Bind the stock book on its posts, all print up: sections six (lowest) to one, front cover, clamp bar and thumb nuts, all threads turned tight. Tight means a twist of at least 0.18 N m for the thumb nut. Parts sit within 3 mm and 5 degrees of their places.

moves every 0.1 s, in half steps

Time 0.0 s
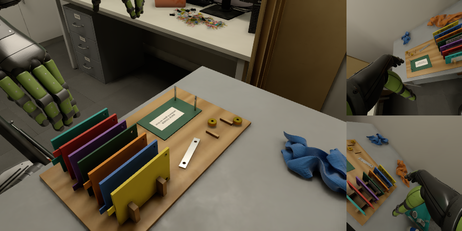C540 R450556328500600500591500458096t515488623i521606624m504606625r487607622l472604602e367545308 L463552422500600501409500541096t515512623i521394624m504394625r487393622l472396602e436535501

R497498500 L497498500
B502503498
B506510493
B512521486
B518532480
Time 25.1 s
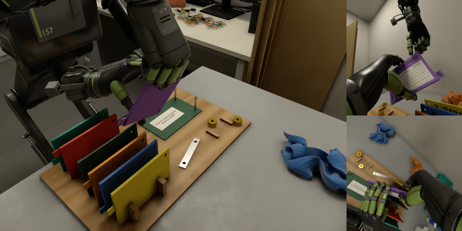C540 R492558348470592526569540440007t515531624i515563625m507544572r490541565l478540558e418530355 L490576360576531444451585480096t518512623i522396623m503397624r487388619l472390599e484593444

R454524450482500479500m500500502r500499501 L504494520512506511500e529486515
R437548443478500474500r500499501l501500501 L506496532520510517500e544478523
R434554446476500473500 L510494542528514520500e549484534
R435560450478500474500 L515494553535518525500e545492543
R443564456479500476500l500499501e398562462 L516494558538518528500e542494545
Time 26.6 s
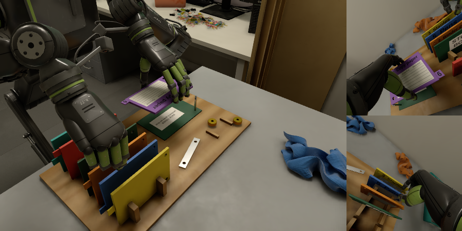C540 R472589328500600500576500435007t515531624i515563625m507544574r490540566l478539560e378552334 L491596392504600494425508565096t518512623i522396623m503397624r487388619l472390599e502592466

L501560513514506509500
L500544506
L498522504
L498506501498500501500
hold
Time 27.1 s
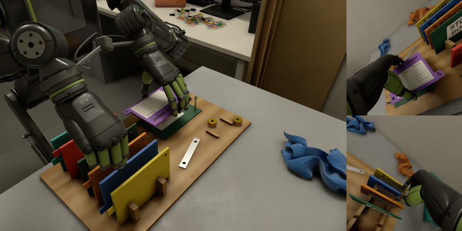C540 R472589328500600500576500435007t515531624i515563625m507544574r490540566l478539560e378552334 L491605393501600497426503567096t518512623i522396623m503397624r487388619l472390599e500596470

hold
R500504503 L509498513
R500512503 L520498525
R498518501 L527498534e519496540
R500518500499500498500 L529498536500502500500
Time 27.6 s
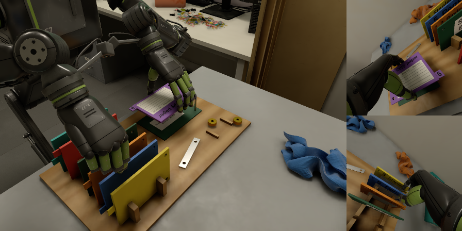C540 R472592328500600500576500435007t515531624i515563625m507544574r490540566l478539560e378553334 L496605398501600497426503567096t518512623i522396623m503397624r487388619l472390599e503596475

R500516500 L525498529
R500514503 L518500521
R498510501 L509500513
R498508501 L502504506
R498506501 L498506501
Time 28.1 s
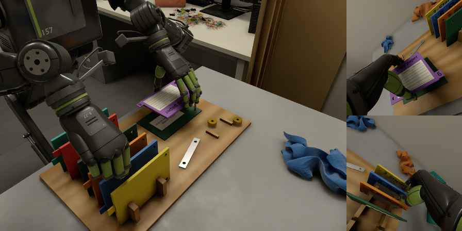C540 R472596328500600500576500435007t515531624i515563625m507544574r490540566l478539560e377555334 L499606401501600497426503568096t518512623i522396623m503397624r487388619l472390599e504596481

R500506503 L498510501
R500508503 L500512503
R500508503 L500514503
R500506503 L498510501
R498504501 L498508501
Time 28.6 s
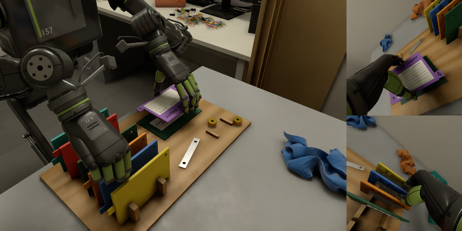C540 R472598328500600500576500435007t515531624i515563625m507544574r490540566l478539560e377556334 L499609401501600497426503568096t518512623i522396623m503397624r487388619l472390599e504598483

L498504501
L500502503
L501502504
L501502504
L501502502
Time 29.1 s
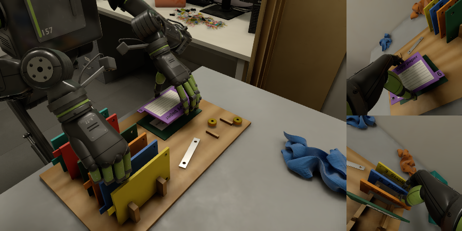C540 R472598328500600500576500435007t515531624i515563625m507544574r490540566l478539560e377556334 L499611401501600497426503568096t518512623i522396623m503397624r487388619l472390599e503598484

L500502500
L498502501
L498500501
L498500501
hold
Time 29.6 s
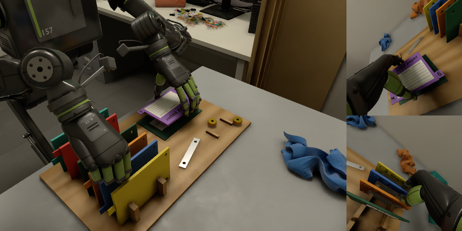C540 R472598328500600500576500435007t515531624i515563625m507544574r490540566l478539560e377556334 L499612401501600497426503568096t518512623i522396623m503397624r487388619l472390599e503599484

R500498503
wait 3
Rt500505500i501495500 L500502503
L500508503
Ri501495500 L500514503
Rt499504500i500495500 L498516501
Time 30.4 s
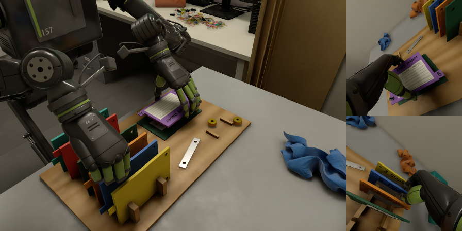C540 R472598328500600500576500435000t515536624i516558626m507544574r490540566l478539560e377556334 L499613401501600497426503568096t518512623i522396623m503397624r487388619l472390599e502600485

Rt499504500i500495500 L498516501
Rt500504500i501495500 L498514501
Rt500502499i500497499 L500510503
Rt501506498i501492497m500500499r500500499l500501499 L498508501
Rt501511496i502488495m500500497r500500497l501500497 L498506501
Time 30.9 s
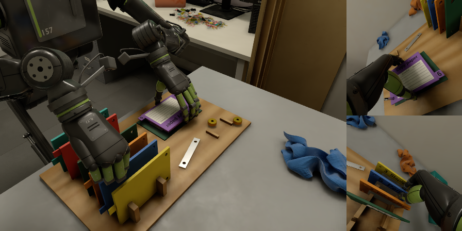C540 R472598328500600500576500435000t515537624i516555626m507544574r490540566l478539560e377556334 L499617401501600497426503568096t518512623i522396623m503397624r487388619l472390599e501601486

Rt501513495i502487495l501501497 L498504501
Rt501514495i502487495m500500497r500500497
Rm500500497r500500497l501501497
Rm500500497r500500497
Rm500500497r500500497
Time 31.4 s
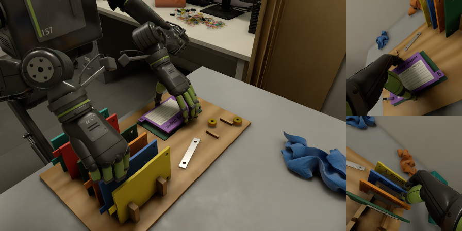C540 R472598328500600500576500435000t515538624i516554625m507544569r490540561l479540555e377556334 L499618401501600497426503568096t518512623i522396623m503397624r487388619l472390599e501602487

R500492503m500500497r500500497l500500498 Lt500490502i500504501m500506500
R500476503 Lt500497501i500501500m500502500
R500454503m500500497r500501497l500500498 Lt500501500i500499500m500499500r500499499l500499499
R498432501 Lt500504499i500497500m500497500r500496498l500497497
R498418501 L500494503t500504499i500498501m500495500r500494496l500495496
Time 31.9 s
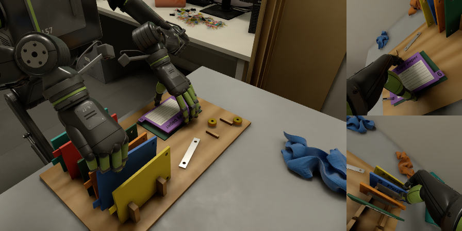C540 R472590328500600500576500434000t515538624i516554625m507544565r490541558l479540552e378553334 L499618401501600497426503568096t518514622i522394623m503395624r487387618l472391599e501601487

R498406501m500501498r499501499l500501499 L500476503t499508496i500489496m500489496r500488492l499490491
R500402503503500503500 L498454501497500500500t498506497i500493497m501493498r500494495l499494495
R504412507508500509500 L499428498495500497500t497502498r500500499l500501500
R509428511516498518500t503513496r500501499l500501499 L502412499492498491500t498499500i500499499r500507504l499503503e521464469
R512454511521498524500 L502416496483496480500m500501500r500508506
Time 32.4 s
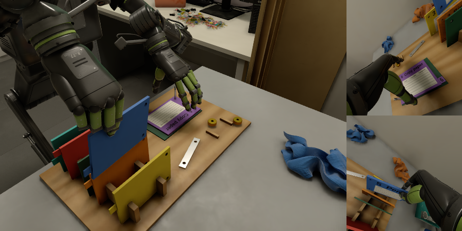C540 R473568329493600506575509435000t514538624i516554626m507545563r490542557l478541551e385542336 L499604401504600494426507567096t516520619i521389622m504386622r487381614l473388597e504596482

R515474514522500526500 L501430492475494471500t499499500i500498498l499500500
R516486518521500527500 L499440487470492465500i500497498l500501501
R522488526520500525500 L500440484467492462500i500497498
R538488547517500520500 L501440486467492462500
R555490566513500515500 L501442486466494464500i500496497
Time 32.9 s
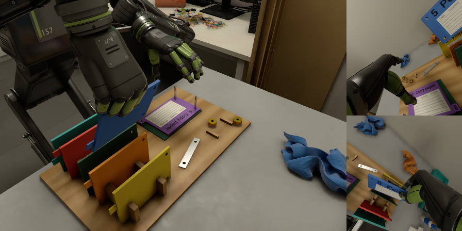C540 R478563336472593525570538440000t515538624i516554626m507545563r490542556l478542551e403535344 L501587396535588469431547555096t515519619i521392623m504387621r487387618l472389598e506593479

R562494574 L501444486466494464500i500496497e502492496
R557496572 L502444485467492462500i500496497e503492492
R542498554 L496446477468492464500e497494481
R527498534 L484454466470492465500e491500468
R512498516 L462468448475494471500e477504443
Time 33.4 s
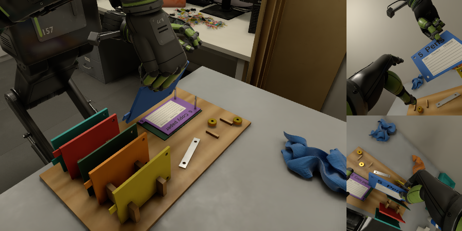C540 R491562351468591527569542441000t515538624i516554626m507545563r490542556l478542551e417532353 L501572389563559450449580531096t515519619i521391623m504387621r487387618l472390598e505592474

L442484431480496477500e463508424
R497498500 L434494427486498483500e453506419
L436498433488498486500e452504427
L451498450489498491500e463502445
L468498467493498495500
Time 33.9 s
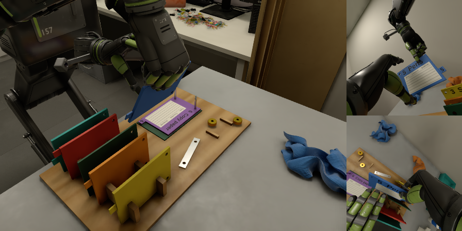C540 R492563352468591527569542441000t515538624i516554626m507545563r490542556l478542551e418533354 L487569371573541445462591518096t515519619i521391623m504387621r487387618l472390598e494593455

R500496503501500502500 L485498486497500497500
hold
hold
R498498504 L500498503
hold
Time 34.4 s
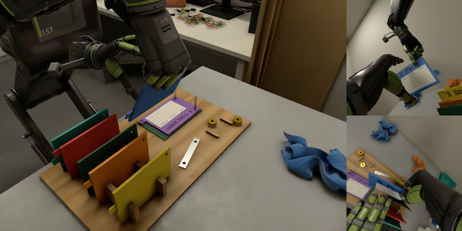C540 R492562352468590528569543441000t515538624i516554626m507545563r490542556l478542551e418532354 L485569369573540444463591517096t515519619i521391623m504387621r487387618l472390598e492593453

L500500500
L512502492
L524506485500502503500
L527508482
L525510483501502502500
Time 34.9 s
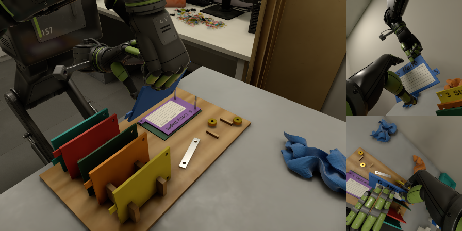C540 R492563352468590528569543441000t515538624i516554626m507545563r490542556l478542551e418533354 L489571366572541444462591517096t515519619i521391623m504387621r487387618l472390598e493594454

L522510486
L518508487e507494502
L510502494
L504496499
hold
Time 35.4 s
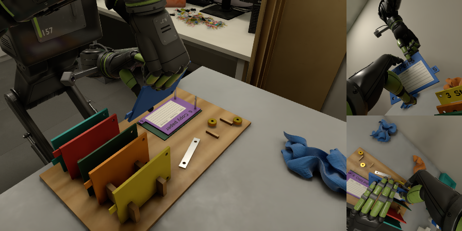C540 R492563352468590528569543441000t515538624i516554626m507545563r490542556l478542551e418533354 L493573363572541444462591518096t515519619i521391623m504387621r487387618l472390598e494593455

hold
hold
Lt500493503i501498499m500507501
Lt501489504i501503501
Lt501494503m500507501
Lt502494502m500507501
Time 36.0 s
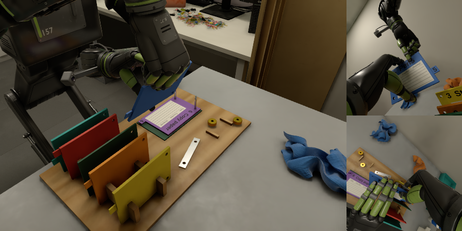C540 R492562352468590528569543441000t515538624i516554626m507545563r490542556l478542551e418533354 L493573363572541444462591518096t515515621i522395624m504394622r487387618l472390598e494593455

Li501498500m500507501
Lt502492503m500506501
Lt502487504m500507501
Lt502486504
Lm500507500
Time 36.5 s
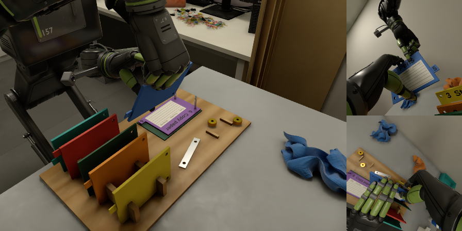C540 R492562352468591528569543441000t515538624i516554626m507545563r490542556l478542551e418532354 L493573363572541444462591518096t517513623i523393624m504397623r487387618l472390598e494593455

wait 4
L498494501
hold
hold
hold
Li499504501
Li499507502
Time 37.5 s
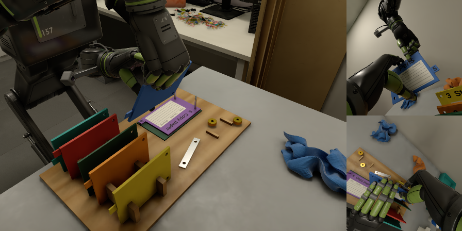C540 R492562352468591528569543441000t515538624i516554626m507545563r490542556l478542551e418532354 L493573363572541444462591518096t517513623i522395624m504397623r487387618l472390598e494593455

hold
Li500507502
hold
hold
Lm500505500
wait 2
Rt501507498i501494498
Rt501500500i500499500
Rt500498500i500502500
Rt500496500i499504500
Rt500493499i499507499m500500502r500499502l500499501
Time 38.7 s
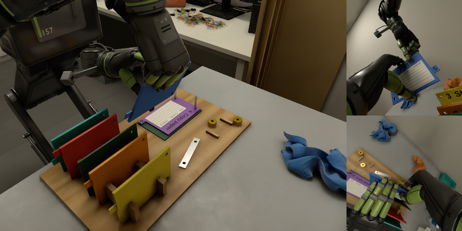C540 R492562352468590528569543441001t515535624i516557626m507545563r490542556l478542551e418533354 L493572363572541444462591518096t518514623i522397625m503398623r487387618l472390598e494593454

Rt500494500i499508499m500501504r500497503l501497503
Rt500497500i499504500m500499507r500499506l500499504
Rm500499504r500499504l500499503
Rm500498505r500500503l500499506
R501494502i500499500m499499504r500500502
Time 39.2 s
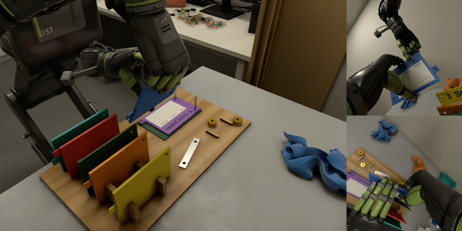C540 R492562352468590528569543441007t515531624i515563626m507543570r490540562l478539557e418533354 L493572363572541444462591518096t518514623i522397625m503398623r487387618l472390598e494592454

R500484494r500500502
R500468484499500498500r500500502
R483470486496500495500m500501502r500500502 L500498506501500502500
R454490495492500491500r500500502 L502496511505500506500
R429512504489500488500r500500502 L502496517509502511500
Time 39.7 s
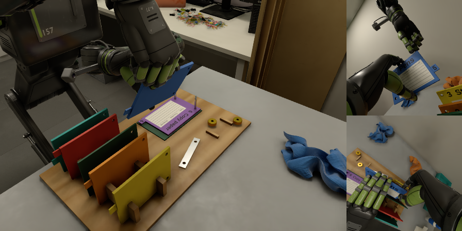C540 R486559349472593524571537440007t515531624i515563626m506544574r490540565l478539559e413531351 L494572364570545445459589520096t518514623i522397625m503398623r487387618l472390598e495593455

R414524511488500486500 L504496526514502517500
R408530516487500485500 L507496536521504524500
R404534520486500483500 L512494548528504529500e517490517
R404534520486500483500 L512496553532504533500e522486516
R404536520487500485500 L511500552533506535500
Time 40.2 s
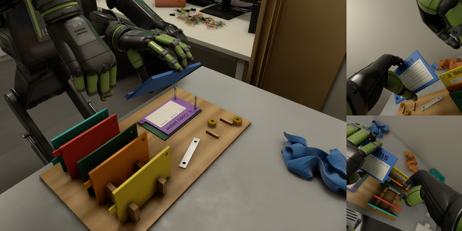C540 R462568352487598511575517436007t515531624i515562626m506544574r490540566l478539559e385539336 L495573375553572456440569541096t518513623i522397625m503398622r487387618l472390598e498591459

R405538519487500485500 L508508549533506535500
R407540518487500485500 L503522543533506535500
R412544518487500485500 L498538537533506535500e498506504
R434556515491500489500 L496546532533504535500e509494508
R461568510495500494500 L496548532533504535500e511490509
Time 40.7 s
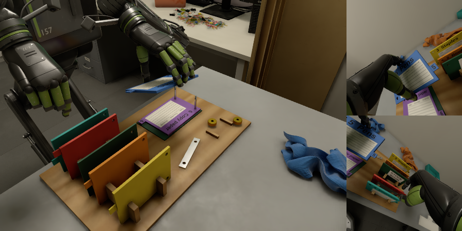C540 R441581355500600501575500434007t515531624i515562626m506544574r490540566l478539559e358547335 L494583386524595480427531560096t518513623i522397625m503398622r487387618l472390598e500591461

R484560506 L498550531533504535500e512492511
R495542504 L498552528530506535500e517488517
R500520503 L498558523524504527500e524486527
L497564518517502517500e523486533
R500498503 L496556511508502509500e516494531
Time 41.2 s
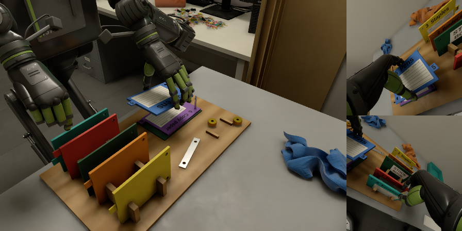C540 R440590356500600500575500434007t515531624i515562626m506544574r490540566l478539559e354552335 L493600393500600502425499566096t518513623i522397625m503398622r487387618l472390598e505588467

L498540504e507502520
L498522501500500500500
hold
hold
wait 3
R501496504
